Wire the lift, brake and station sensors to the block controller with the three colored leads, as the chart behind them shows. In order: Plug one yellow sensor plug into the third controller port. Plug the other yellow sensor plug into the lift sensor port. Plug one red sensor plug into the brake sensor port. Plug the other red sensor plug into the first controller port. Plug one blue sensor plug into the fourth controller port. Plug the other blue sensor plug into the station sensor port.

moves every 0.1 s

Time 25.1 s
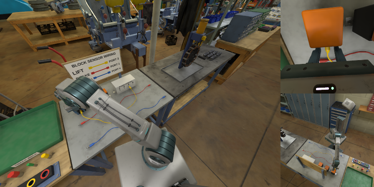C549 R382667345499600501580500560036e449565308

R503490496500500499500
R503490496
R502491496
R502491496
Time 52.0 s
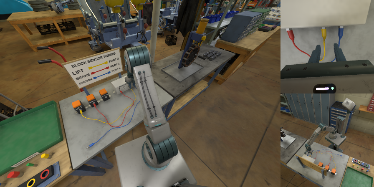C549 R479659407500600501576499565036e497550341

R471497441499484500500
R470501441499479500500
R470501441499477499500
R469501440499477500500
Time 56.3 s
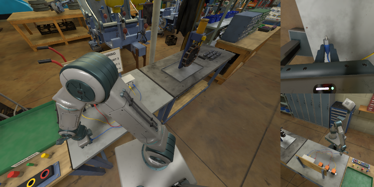C549 R421664293500600500447500585013e475535294

R509480544500527500500
R510490550500529500500
R510496552500529500500
R510499552500530500500
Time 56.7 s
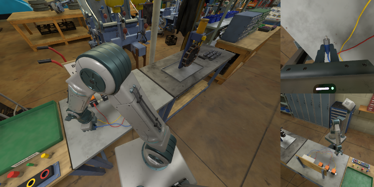C549 R425658313500600500487500599013e481533298

R511501552500530500500
R511500552500530500500
R511500552500530500500
R510500552501530500500
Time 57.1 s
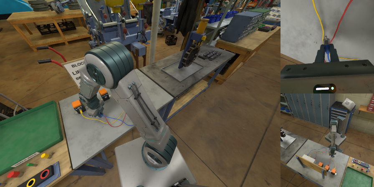C549 R429658335500600500532501595013e481535306

R510500552501530500500
R509501552500529500500
R507503551500528500500
R503507548501523500500
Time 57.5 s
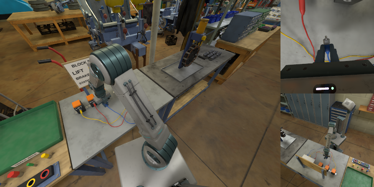C549 R432659358500600500570500572013e479540314

R498511542501516500500
R494513532500509501500
R492513522
R494508510
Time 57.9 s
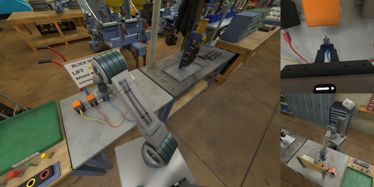C549 R430664372500600500580501560013e474548322

hold
R500500500501500500500
hold
hold
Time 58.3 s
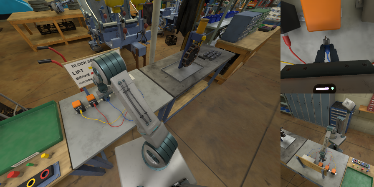C549 R430665373500600501580500560013e473549323

R497505503
R494510507499500499500
R494510508
R495504506
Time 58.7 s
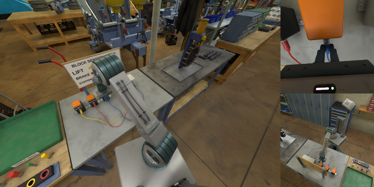C549 R428668375501600500580500560013e471552325

R496500505
R495499508
R494500510
R492500511
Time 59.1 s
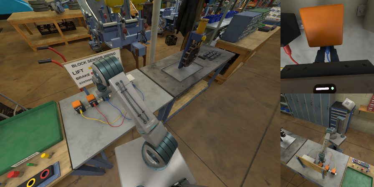C549 R426668378501600499580500560013e470555327

R493500510
R495500507
R498500502
R501500498e500495494
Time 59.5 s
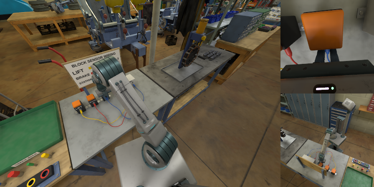C549 R425668379501600499580500560013e469555327

hold
hold
hold
R502500498500500500523
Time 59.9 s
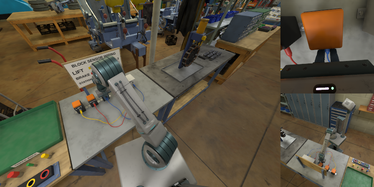C549 R425668378500600500580500560013e469554326

hold
R501499499
hold
R500495499
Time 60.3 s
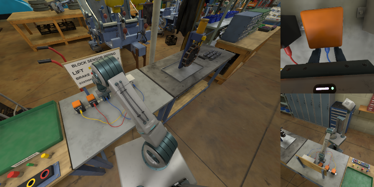C549 R426668378500600500580500560036e470554326

R502485497
R505472494
R508461489
R514457481
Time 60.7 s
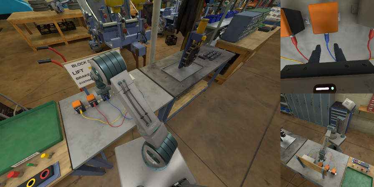C549 R428655374500600500580500560036e474547321

R520457473
R523462469
R523469469
R520477472
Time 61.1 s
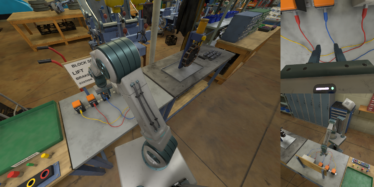C549 R438639362500600500580500560036e486534309

R517482477
R512488484
hold
R501499499
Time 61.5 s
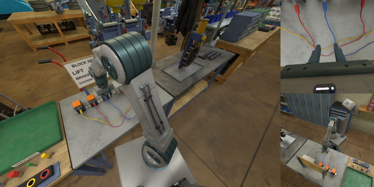C549 R442635356500600500580500560036e492529302

hold
hold
hold
hold
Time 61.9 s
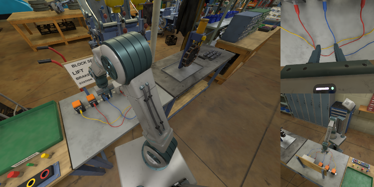C549 R442635356500600500580500560036e492529302

hold
hold
hold
hold
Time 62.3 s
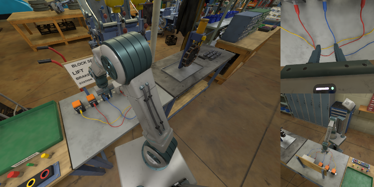C549 R442635356500600500580500560036e492529302

hold
hold
hold
hold
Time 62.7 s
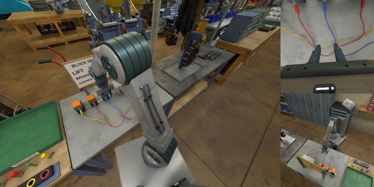C549 R442635356500600500580500560036e492529302

done
